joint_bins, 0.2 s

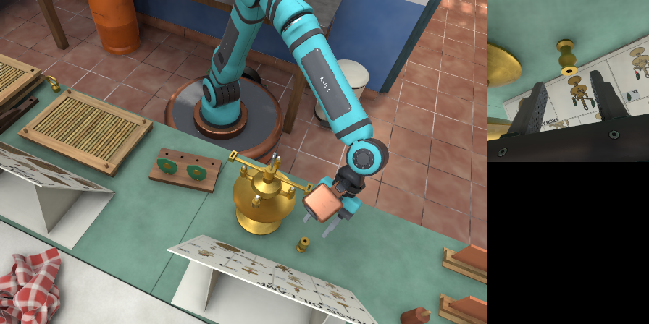R joints -49 16 96 -38 62 89, 657 506 94, 53 -22 -82, 39 92 0, 50. Camera 1095 395 890, -56 -14 -81, -34 94 8

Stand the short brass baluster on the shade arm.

129 129 128 128 127 129 117
